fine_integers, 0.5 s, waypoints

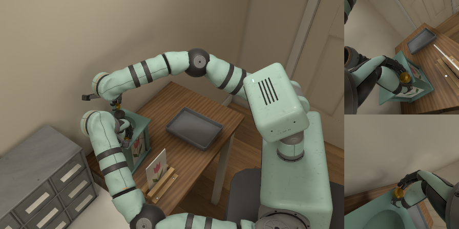R 664 -182 200, 0 1 -100, 16 -99 -1, 33, tips 13 16 105, 20 62 105, 6 62 105. L 578 -32 200, 0 0 -100, 10 99 0, 34, tips 13 -16 104, 20 -62 106, 5 -63 105. Base. Camera 282 552 990, 16 -67 -72, -97 -23 0
66427,-18184,19972,-31251,-2590,18,3335,1256,1637,10465,1997,6234,10544,555,6230,10489,57841,-3187,19962,-1616,-31354,-24,3403,1270,-1586,10438,2032,-6241,10585,536,-6257,10544,0,0,0

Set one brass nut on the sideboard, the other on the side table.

66367,-18025,20039,-31347,-813,40,3350,1264,1614,10466,1995,6220,10543,554,6293,10486,57799,-3383,20026,-3530,-31207,109,3445,1291,-1540,10441,2032,-6222,10586,536,-6256,10539,8,20,2
